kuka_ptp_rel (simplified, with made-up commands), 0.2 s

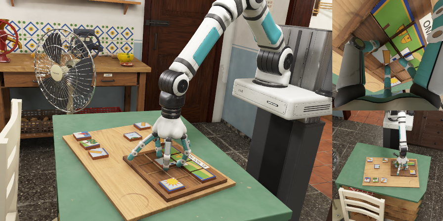R joints -16 43 94 0 42 -81, 611 156 41, 0 0 -100, -12 99 0, 67, tips 0 -43 147, 112 -36 129, 24 33 147, -24 33 147, -112 -36 129. Torso joints 699. Base. Camera 1036 915 500, -45 -83 -32, -89 45 8

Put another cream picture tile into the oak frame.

PTP_REL {A1 0.01, A2 -1.42, A3 0.22, A4 -0.01, A5 1.19, A6 -0.01}
GRIP(66.6)
